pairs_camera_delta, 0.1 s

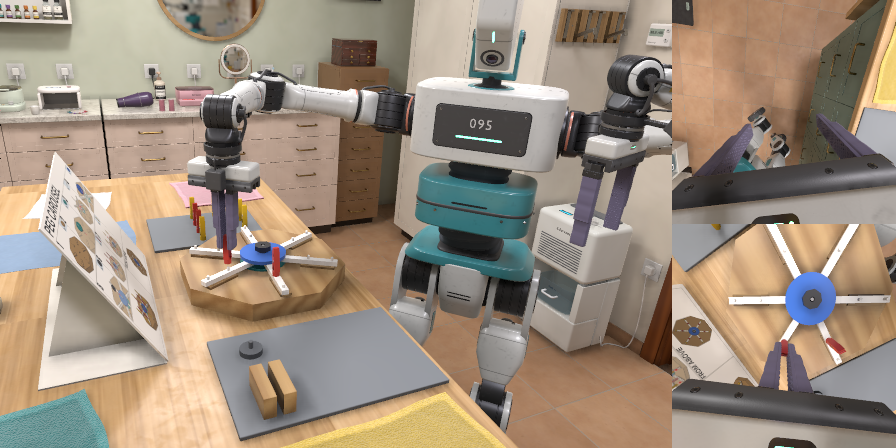R -219 36 1044, -4 92 38, 97 13 -22, 11. L 452 10 906, -5 92 38, -76 21 -61, 115. Base. Camera 1442, 5 -92 -38

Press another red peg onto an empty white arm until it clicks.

R: position x=+1 y=+6 z=+2 rotation rx=+0.2 ry=-0.2 rz=+0.4 grip=-11 | L: position x=+0 y=+0 z=+0 | base forward=+0 left=+0 turn_left=+0.0
